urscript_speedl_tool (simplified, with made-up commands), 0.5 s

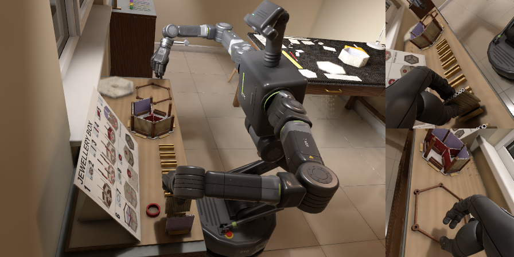R -67 690 1328, 0 100 0, -35 0 -94, 21, tips 15 29 124, 24 65 125, 6 65 125, -10 41 66, -21 39 60. L 57 678 534, 0 100 0, 20 0 -98, 2, tips 15 -36 124, 23 -54 126, 7 -54 126, -10 -41 59, -21 -40 54. Base. Camera 775, 9 61 79, 99 -14 0

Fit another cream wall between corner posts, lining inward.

right: speedl(in_tool([0.000, 0.000, 0.000, 0.00, 0.00, 0.00]), a=5)
right: rq_move(199)
right: set_thumb([0.000, 0.000, 0.000])
right: set_index([0.000, 0.000, 0.000])
right: set_middle([0.000, 0.000, 0.000])
right: set_ring([0.000, 0.000, 0.000])
right: set_little([0.000, 0.000, 0.000])
left: speedl(in_tool([0.025, -0.184, -0.117, 0.00, 0.00, -0.66]), a=5)
left: rq_move(255)
left: set_thumb([0.000, 0.000, 0.000])
left: set_index([0.000, 0.000, 0.000])
left: set_middle([0.000, 0.000, 0.000])
left: set_ring([0.000, 0.000, 0.000])
left: set_little([0.000, 0.000, 0.000])
set_base([0.000, 0.000, 0.000])
